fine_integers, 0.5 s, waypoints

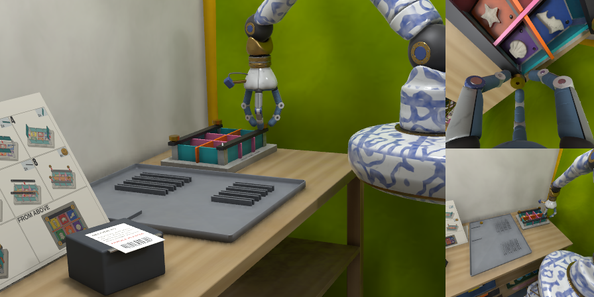R 538 -177 883, -1 1 -100, 27 -96 -1, 36, tips 0 -26 147, 23 13 146, -23 13 146. Base. Camera -255 1605 1286, 44 -87 -24, -89 -45 -4
53782,-17711,88258,-31050,-4339,98,3602,0,-2590,14676,2251,1304,14628,-2270,1293,14646,0,0,0

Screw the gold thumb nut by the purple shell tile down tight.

53891,-17891,88260,-24114,-20033,31,3614,0,-2606,14683,2256,1316,14623,-2286,1292,14650,5,17,-1
